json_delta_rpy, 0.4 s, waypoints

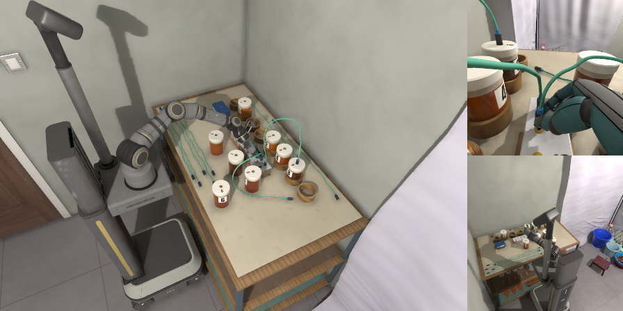R 652 -67 80, 62 -21 -76, -34 -94 -2, 0, tips 12 38 104, 13 58 105, 6 38 53. Base. Camera 67 -939 1187, 30 61 -73, 90 -44 0

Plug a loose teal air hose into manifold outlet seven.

{"arm": {"position": {"x": -0.4, "y": 0.0, "z": -8.7}, "rotation": {"roll": 0.0, "pitch": -0.1, "yaw": -0.1}, "thumb": {"thumb_x": 4.0, "thumb_y": 21.2, "thumb_z": -10.4}, "index": {"index_x": 2.8, "index_y": -23.1, "index_z": -8.0}, "middle": {"middle_x": 0.0, "middle_y": -1.0, "middle_z": 0.8}}, "base": {"forward": 0.0, "left": 0.6, "turn_left": 0.0}}
